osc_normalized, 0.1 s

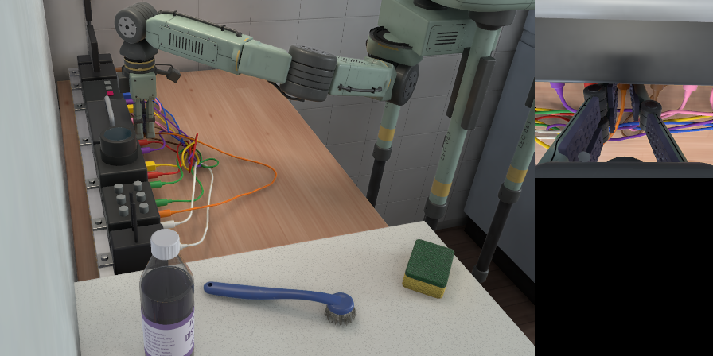R 811 -45 59, 0 0 -100, 1 -100 0, 12. Base. Camera 967 1104 714, -31 -77 -56, -94 33 7

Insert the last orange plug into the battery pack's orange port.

[0.020, 0.001, -0.001, 0.000, -0.017, -0.005, 0.99, 0.000, 0.000, 0.000]
